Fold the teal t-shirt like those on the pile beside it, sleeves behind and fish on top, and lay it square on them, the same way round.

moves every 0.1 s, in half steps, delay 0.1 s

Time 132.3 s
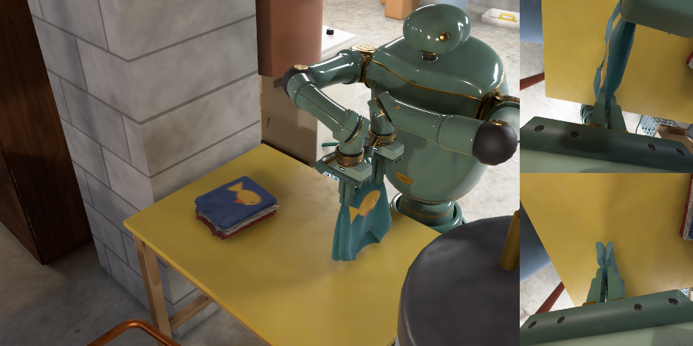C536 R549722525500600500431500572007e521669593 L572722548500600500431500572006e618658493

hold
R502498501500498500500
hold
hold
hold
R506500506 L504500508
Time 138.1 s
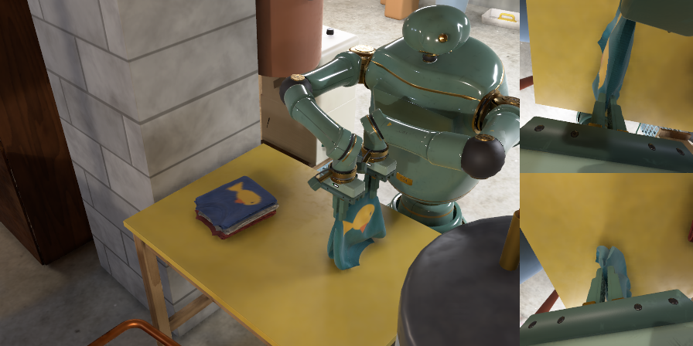C536 R544734525500600500431501572007e519676593 L567734548500600500430500571006e613667493

R482504505 L482504505
R483504503 L482504505
R482504502 L483504503
R482504502 L482504502
R482506502 L482506502
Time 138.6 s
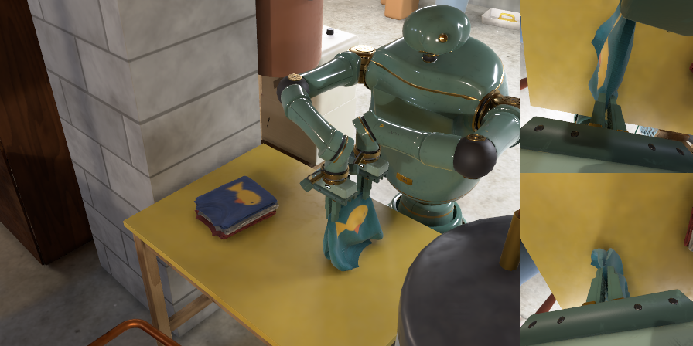C536 R539736526500600500431501572007e517677595 L563736548500600500430500572006e609669495

R482506502 L483506501
R483506501 L484506499
R486506500 L484506499
R487506498 L487506498
R487506498 L487506498
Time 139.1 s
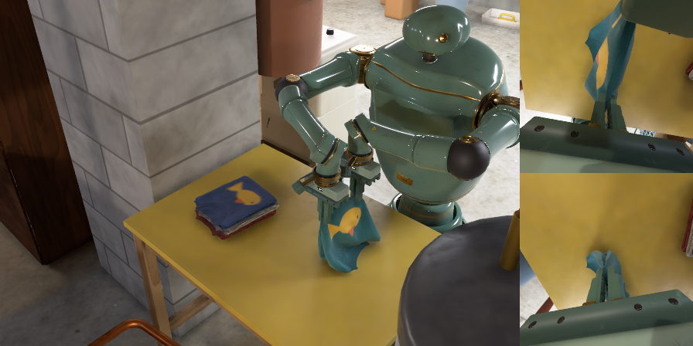C536 R535738526500600500431501572007e516678596 L558738548500600500430500572006e607670496

R489504498 L488506500
R489504498 L491504499
L496502499
hold
hold
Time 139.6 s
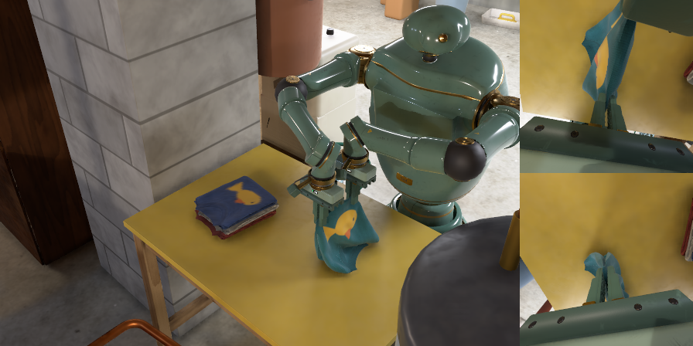C536 R533739525500600500431501572007e516679596 L556739548500600500430500572006e605672497

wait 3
R502498497502498501500 L503500495
R504498491 L504500491
R506500487 L506500487
R506500487 L506500487
R506500487 L506500487
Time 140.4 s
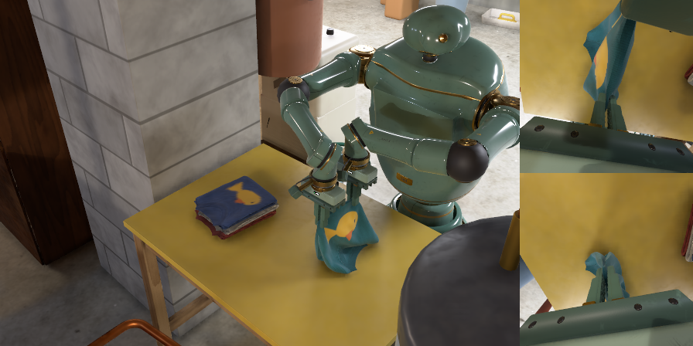C536 R534739523500600500430500572007e519679594 L557739546500600500430500572006e608672495

R507502486 L507502486
R508502484 L508502484
R508502484 L507502483
R507502483 L507504483
R507504483 L507504483
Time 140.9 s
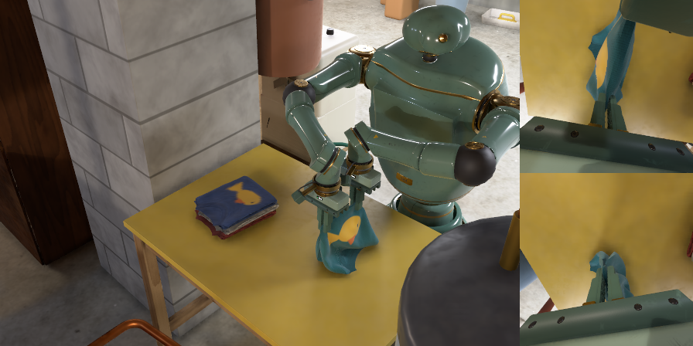C536 R535740519500600501430500572007e523680590 L558740541500600500430500572006e611673493

R507506483 L507506483
R507508483 L507506483
R505508484 L505506484
R505506484 L505506484
R503506485 L504508486
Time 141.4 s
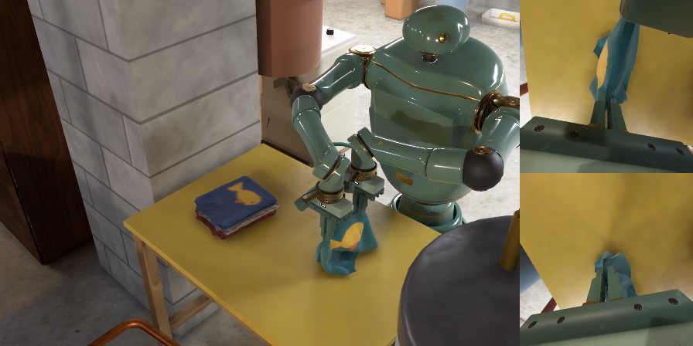C536 R537742514500600501430500572007e528681585 L560742536500600500430500572006e614674491

R504508486 L503508488
R503508488 L503508488
R505506489 L505508489
R504506491 L505508489
R503506492 L503506492
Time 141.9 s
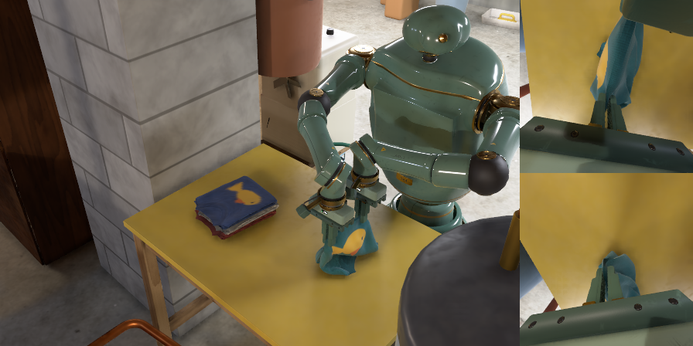C536 R538744511500600500430500572007e533683582 L561744533500600500430500572006e617676489

R501504496 Le504512498
R501500498 L501500498
L500498500499500502500
L502500501
L502500501500500500500
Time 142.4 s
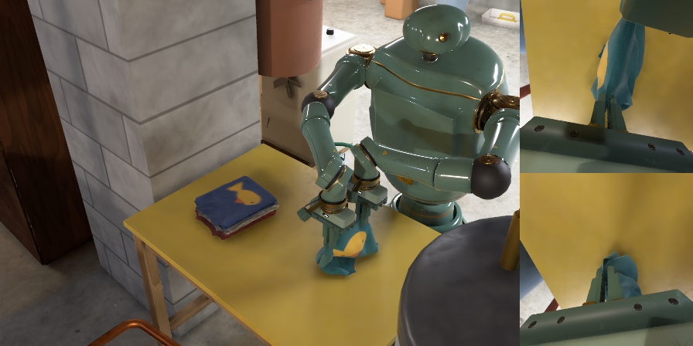C536 R538745510500600500430500572007e534683582 L561745532500600500430500572006e617678489

hold
hold
L501496503500500500503
L501492503500500500511
L501490503
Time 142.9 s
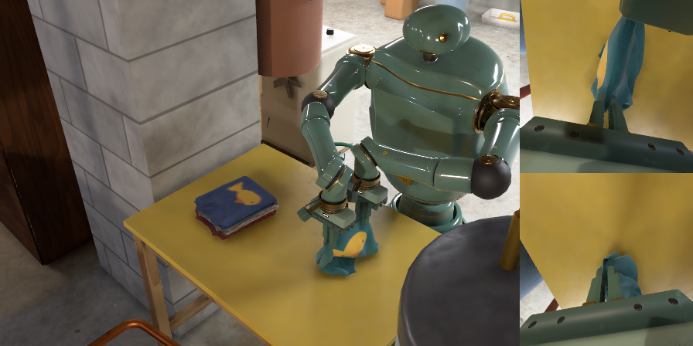C536 R538745510500600500430500572007e534683582 L561744532500600500430500572017e617678489

L501490503500500500509
L501490503
L502492504500500500505
L506492516
L511492531500500500505
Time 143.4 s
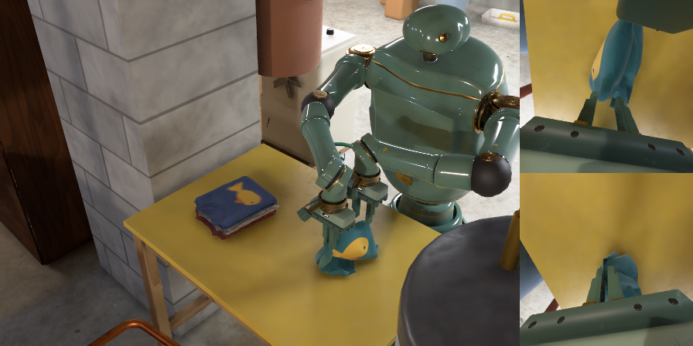C536 R538745510500600500430500572007e534683582 L561742534500600500430500572031e617676489

L513494539
L510496540
L508506532
L505518525500502500500
L505526525500504500500
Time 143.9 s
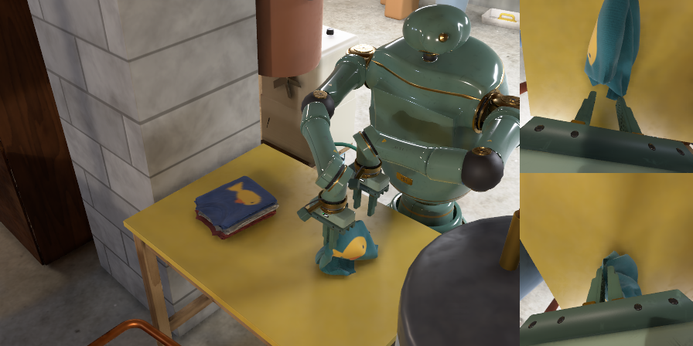C536 R538745510500600500430500572007e534683582 L564743542500600500431500572036e613675492

L505530529
L505534532500504500500
L505536532
L505536532502504501500
L506534530502504501503
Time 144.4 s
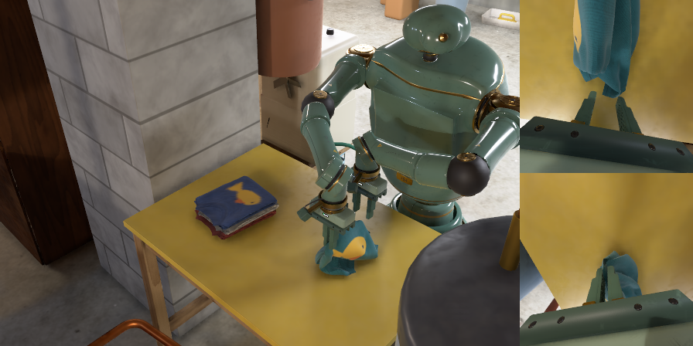C536 R538745510500600500430500572007e534683582 L564753550500600500433500574036e607681495

L507528526
L505522522500502500500
L501512513
hold
hold
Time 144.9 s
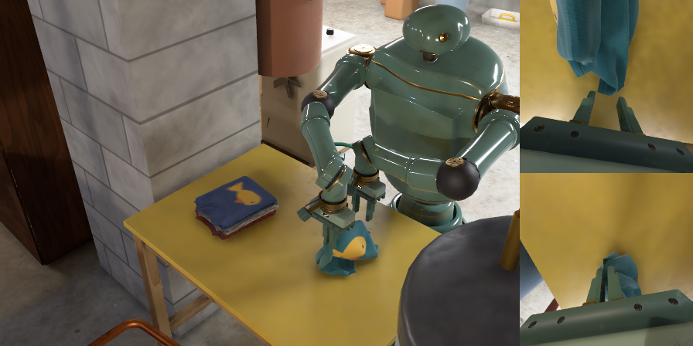C536 R538745510500600500430500572007e534683582 L565758555500600500434500575039e605685497

L502500501
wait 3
L501506503
L501516503500500500497
L501526506
L501530506
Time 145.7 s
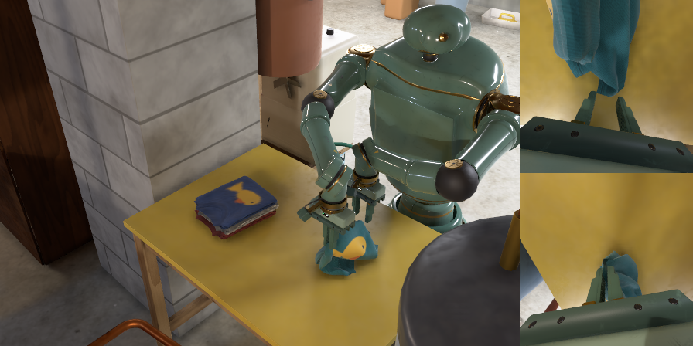C536 R538745510500600500430500572007e534683582 L565761555500600500434500575036e604687498

L499530504
L501532506
L501532506e501532506
L501530506500500500497
L501526506
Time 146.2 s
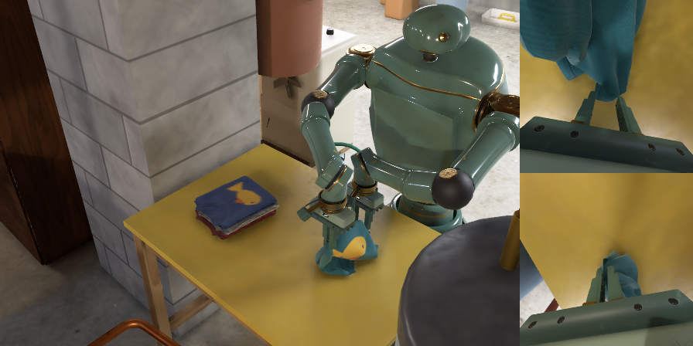C536 R538745510500600500430500572007e534683582 L565770556500600500434500575033e604695499

L499522504
L501512503
hold
hold
hold
hold
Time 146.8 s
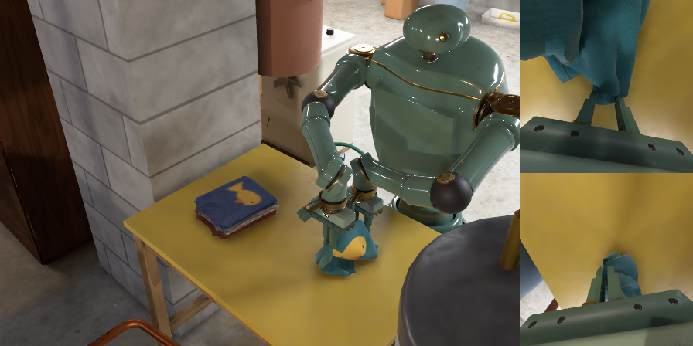C536 R538745510500600500430500572007e534683582 L565773557500600500434500576033e604697500

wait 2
L500500500
L500504500
hold
L502504501
L502504501
L502506501
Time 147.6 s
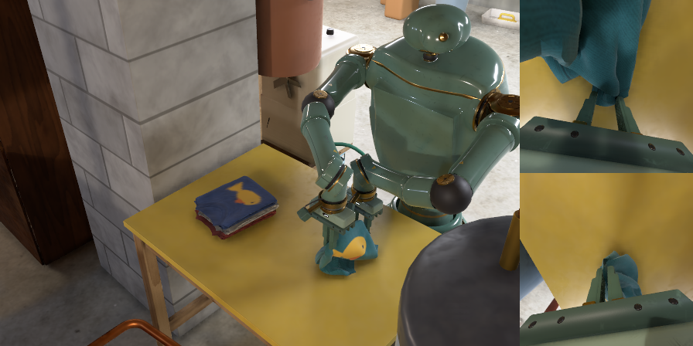C536 R538745510500600500430500572007e534683582 L565774557500600500434500575033e604698500

hold
L502504501
hold
L502504501
hold
hold
L502504501500500500496
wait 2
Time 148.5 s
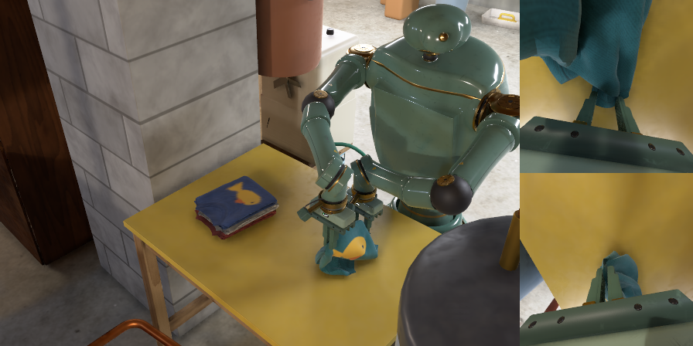C536 R538745510500600500430500572007e534683582 L565775557500600500434499575029e604698500

hold
L502504501498500499495
hold
hold
hold
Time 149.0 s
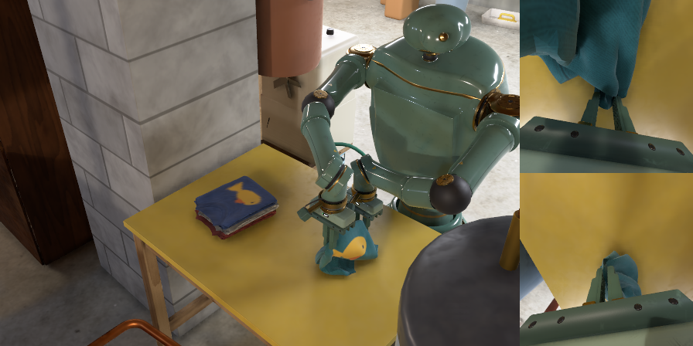C536 R538745510500600500430500572007e534683582 L565775557500600500434500575024e603698500

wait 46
L503506499501500498495
hold
L502504501
hold
hold
hold
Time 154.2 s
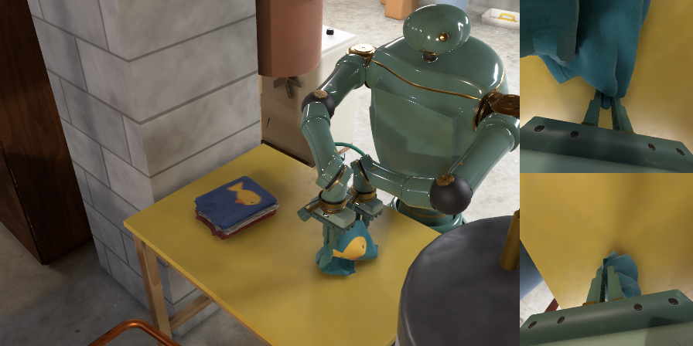C536 R538745510500600500430500572007e534683582 L565775557500600500434500575019e604698500

L501504498500500500495
hold
L503504499498500499497
hold
hold
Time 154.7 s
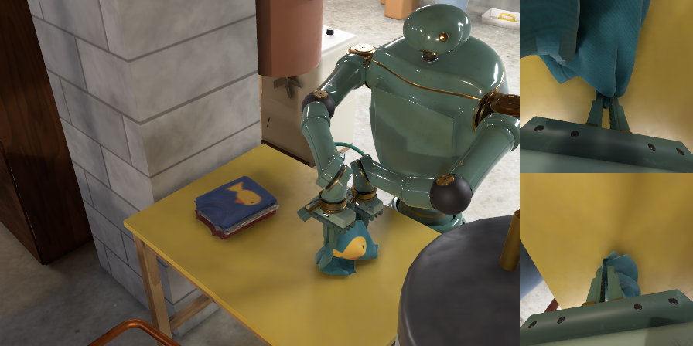C536 R538745510500600500430500572007e534683582 L565775557500600500434500575012e603698500

hold
L501504498500500500494
L501504498500500500494
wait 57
L500500500
hold
hold
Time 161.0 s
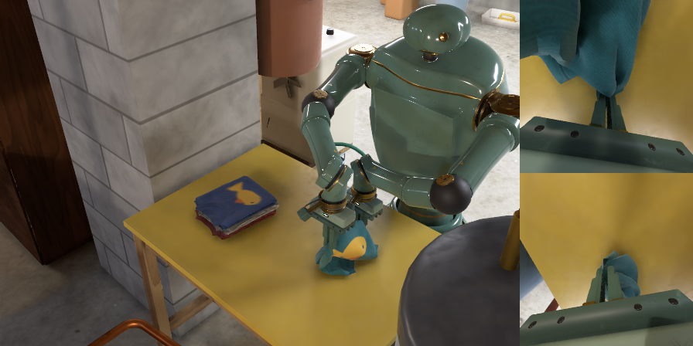C536 R538745510500600500430500572007e534683582 L565774557500600500434500575005e604698500

hold
L500500500
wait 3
L502500501500500500505
hold
L500500500500500500495
L500500500500500500495
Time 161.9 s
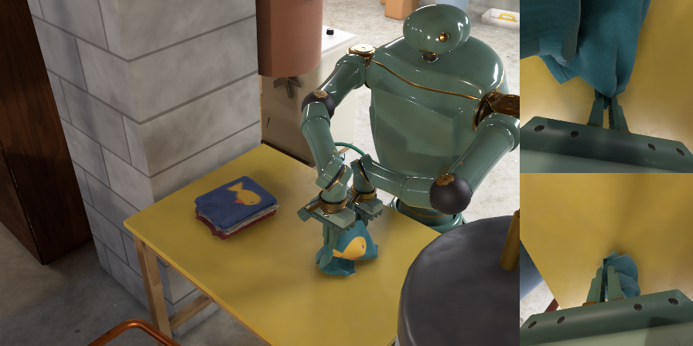C536 R538745510500600500430500572007e534683582 L565774557500600500434500575010e603698500

L502500501500500500495
hold
hold
hold
L500500500500500500490
hold
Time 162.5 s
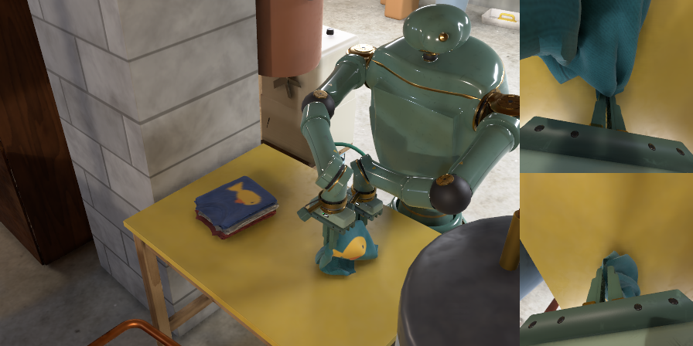C536 R538745510500600500430500572007e534683582 L565774557500600500434500576004e604698500

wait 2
R500494500 L503490502
R500490500 L505478503
R500486500 L505468503
R499486502500502500500 L505464503
R499484502 L506462502500502500500
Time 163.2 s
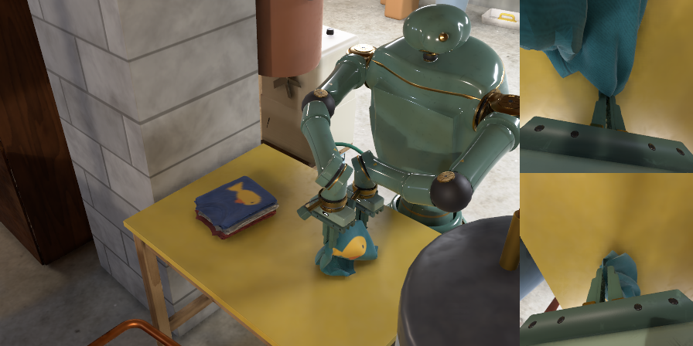C536 R538743510500600500430500572007e534682582 L566770557500600500434500576004e603693499

R499484502500502500500 L504458501
R497482501500502500500 L506456499501504498500
R497480501500504500500 L504456498
R496480502500504500500 L504454498500504500500
R493478503500504500500 L505454496498504499500
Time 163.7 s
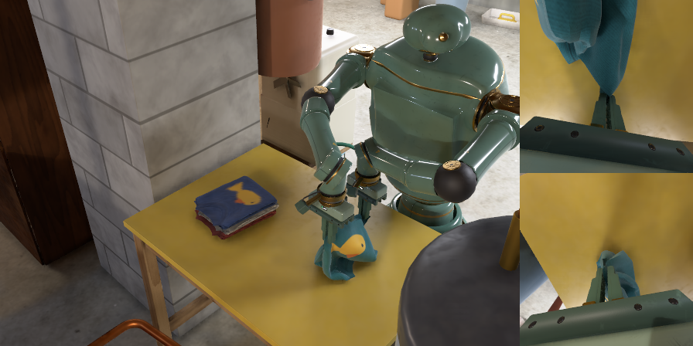C536 R537738510500600500433500574007e534679582 L567758557500600501436500577004e604684497

R491476503500508500500 L506452494498508499500
R488474504500510500500 L508450491500510500500
R483474508500512500500 L510448488500512500500
R481472511500516500500 L513448484500514500500e520472487
R478470515500518500500 L512448482500518500500
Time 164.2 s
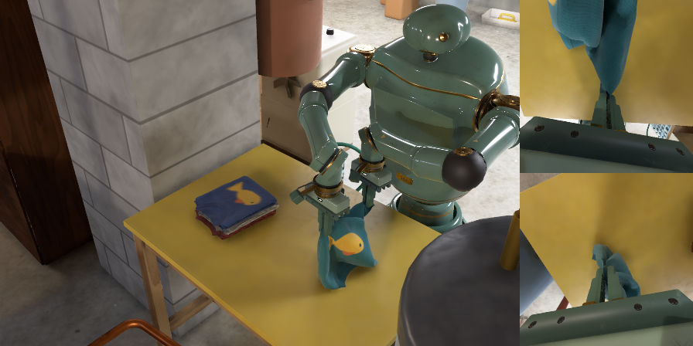C536 R533732511500600500440500580007e531676584 L569745555500600500443500582004e608675495

R477470513500520500500 L513448480501520498500
R476468515500522500500 L513448480498520499500
R478468519500522500500 L515448481498522499500
R477468523500524500500 L514450478500524500500
R477468523500524500500 L514450475500524500500
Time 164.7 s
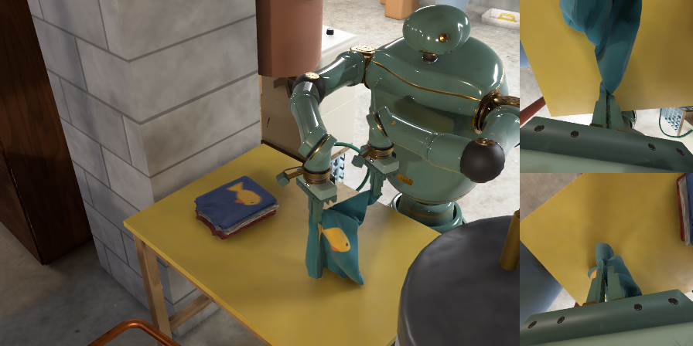C536 R527724515500600500456500590007e526671588 L573731549500600500460500592004e616667491

R479468525502526501500 L510452473500524500500
R479468529502530501500 L506454468498526499500
R474468533500532500500 L502454463498528499500
R473468535500532500500 L499454461501530498500
R474468536501534498500 L497456460500532500500e525500490
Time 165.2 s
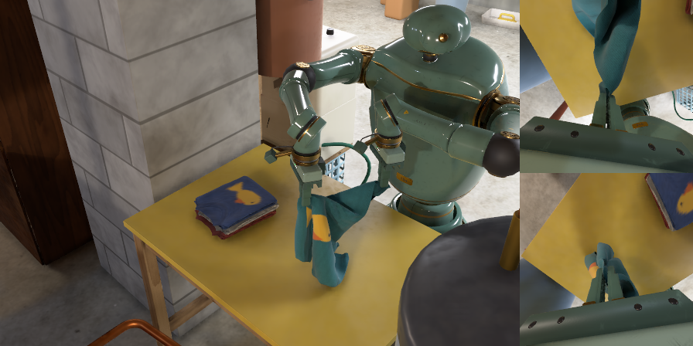C536 R520716522500600500481500598007e519666596 L575719541500600500483500599004e625663488

R475468534501536498500 L495458456498532499500
R475468534500534500500 L494458455498532499500
R474470533500534500500 L490458457500532500500
R477470531500534500500 L487460461500532500500
R482470527500532500500 L488462463500532500500
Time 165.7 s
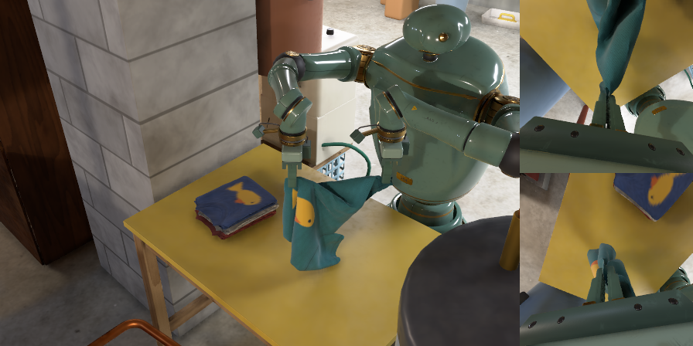C536 R513708531500600500513500599007e514661604 L573707529500600501513499599004e630662486

R484472525500530500500 L486462467499530502500
R488472526503528499500 L483462467497528501500
R492474526503526499500 L482464469498528499500
R495474526500526500500 L482466469500526500500
R498476525500526500500 L482466469499526502500
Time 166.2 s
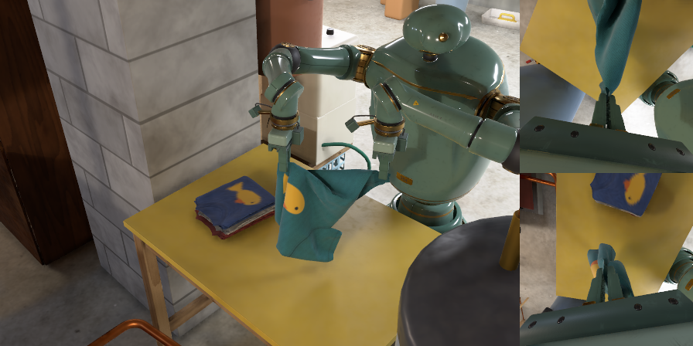C536 R510701538500600500539500592006e511658610 L568697520501600501540499592004e630660487

R501476527500524500500 L481468471499526502500
R503476528500522500500 L480470472500526500500
R506478528500522500500 L478472471500524500500
R507480526500522500500 L479472474499522502500e489482510
R508480524500520500500 L480474475499522502500e488480511
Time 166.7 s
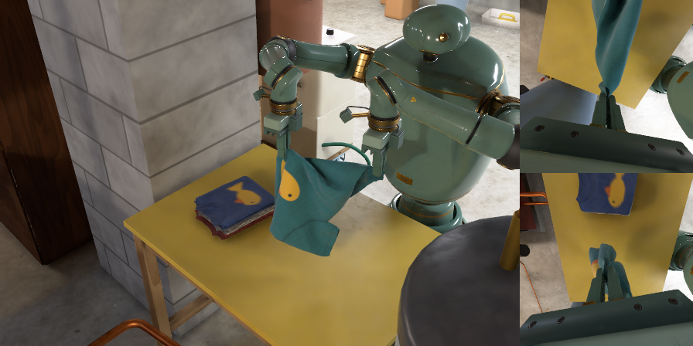C536 R510695545500600500558500582006e509655616 L563689512501600501560499580004e627657489

R508480524500518500500 L480474475499522502500e488478514
R511482524501516498500 L479476477499520502500e487480513
R510486521501516498500e492500512 L478478479499518502500e487484513
R508486517500514500500 L480480482500516500500e488482514
R505492511500510500500 L489490491498510499500e489490510
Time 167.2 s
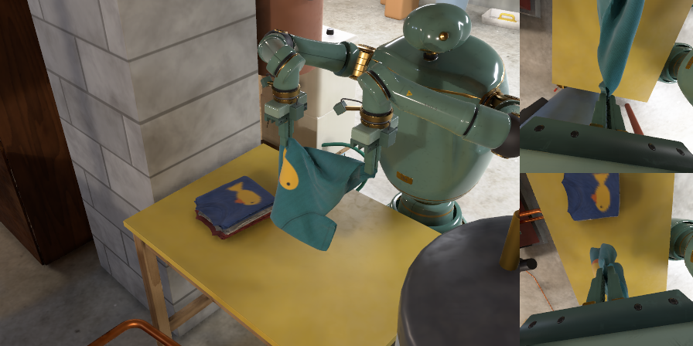C536 R512691550500600500570500572006e507654621 L557683506500600501574499568004e623652492

R502494504500504500500
hold
hold
R502498501
hold
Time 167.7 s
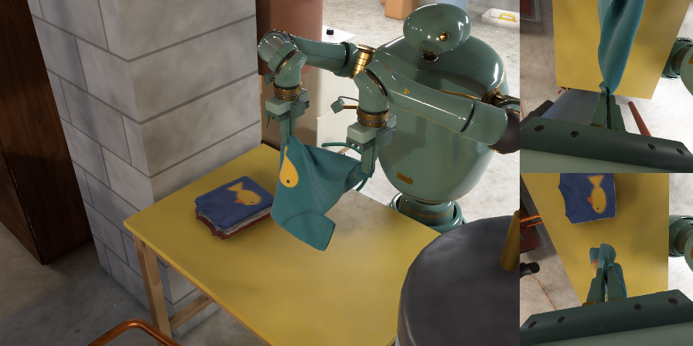C536 R512690551500600500572500570006e507654621 L556682505501600500575500566004e623652493

hold
R502498501
hold
hold
hold
hold
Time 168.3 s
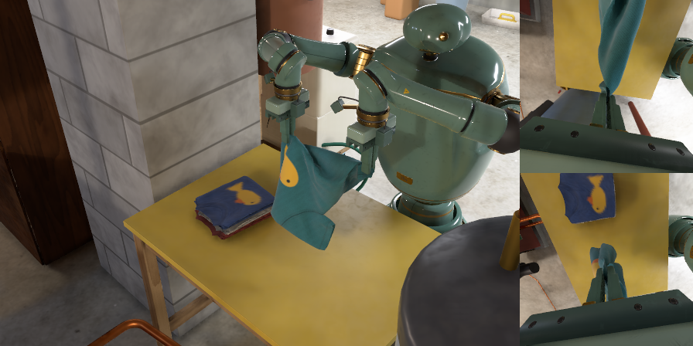C536 R513690551500600500572500570006e507654621 L556682505501600500575500566004e623652493

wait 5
R493498496500502500500 L494500491
R488498490 L485500483501502503500
R484500487 L480502480
R484504487 L480504480
R484504487 L480504480
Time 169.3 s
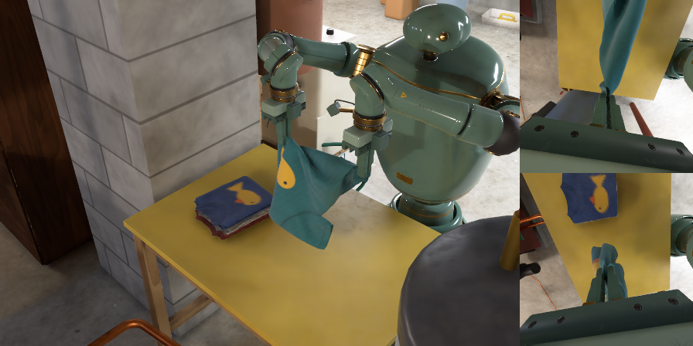C536 R509690548500600500572500569006e508654619 L552683501500600500576500565004e620653494

R483506486 L480506480
R481508485 L480508480
R482512483 L480512482
R480518482 L480520482
R482526483 L481526485
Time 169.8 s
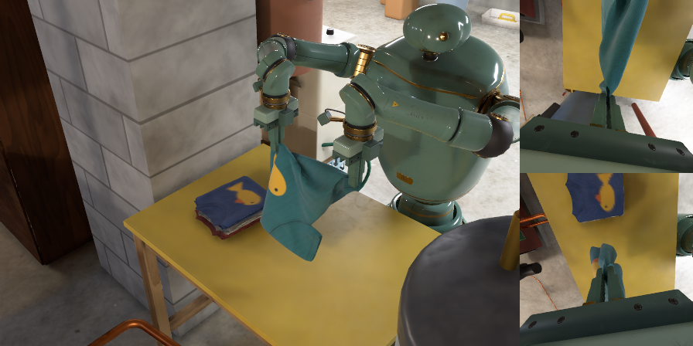C536 R504694544500600500572500569006e509655614 L547686495500600500576500565004e615656495

R486532488 L486530488
R493532496 L493530496
R506530506 L506532506
R514530512 L516532513
R521532519 L524532518
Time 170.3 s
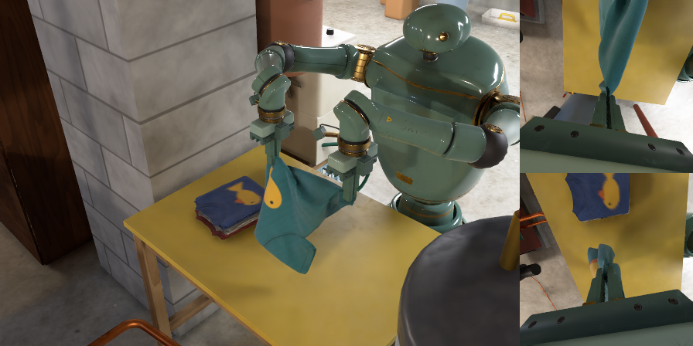C536 R504702543500600500572500569006e507661615 L546695495499600500576501565004e615662493

R526530522 L526530522
R530530524 L528530526
R530530524 L528530526
R528530523 L528530523
R526528522 L528528523
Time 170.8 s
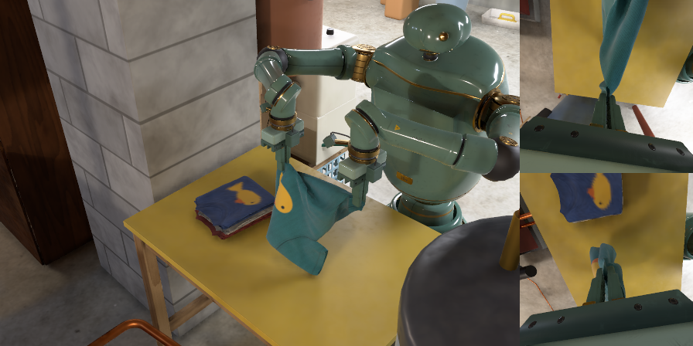C536 R511711549500600500572500569006e503667621 L553704501499600500576501565004e622667488

R527528525 L528526523
R527528525 L528528523
R527528525 L527528525
R530526524 L528526526
R531524525 L530524524e515520491
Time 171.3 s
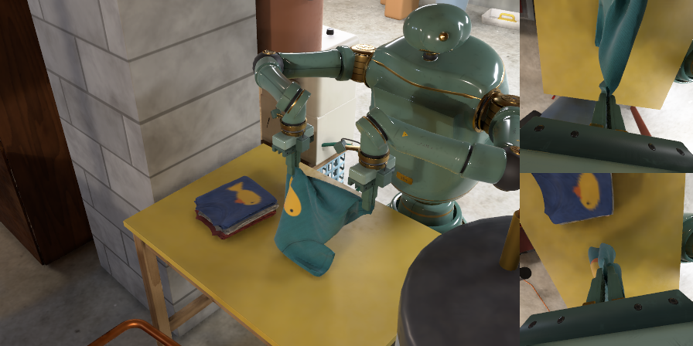C536 R518719556500600500572500569006e500672626 L560711507499600500576501565004e628671485

R530524524 L530524524
R530526524 L530524524
R528524526 L528524526
R528522526 L528524526
R528522523 L528522523
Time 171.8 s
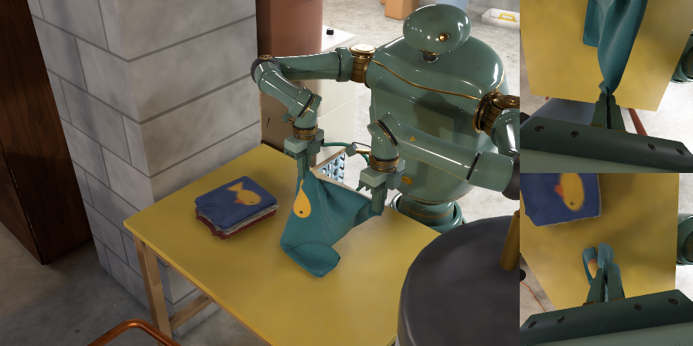C536 R525726562500600500572500569006e499677629 L567718513499600500576501565004e632675483

R528522523 L528522523
R528524523 L528522523
R526522522 L527522525
R526520522 L525520524
R526520522 L526520522
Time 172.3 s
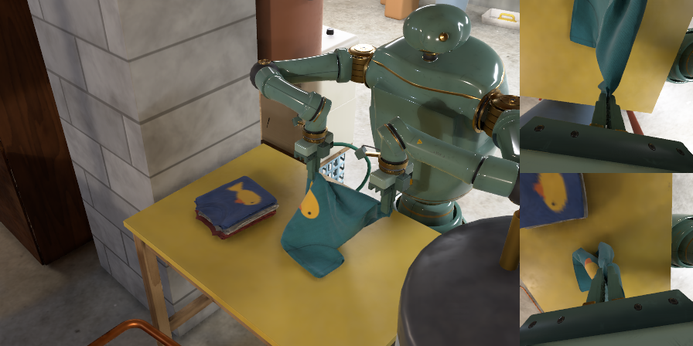C536 R532732568500600500572500569006e498682632 L574725520499600500576501565004e636678482

R526520522 L526518522
R525518521 L525518521
R523516520 L523516520
R523516520 L523516520
R523516520 L521516519
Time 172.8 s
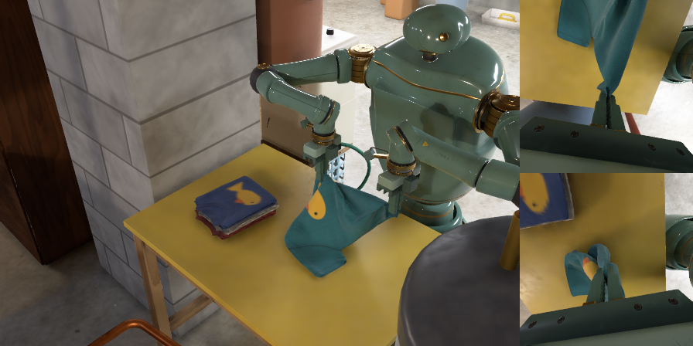C536 R538737573500600500572500569006e498686633 L580730525499600500576501565004e638681481

R521514519 L521514519
R520514518 L521512516
R518512517 L519512515
R517510514 L516512515
R511506509 L510506511
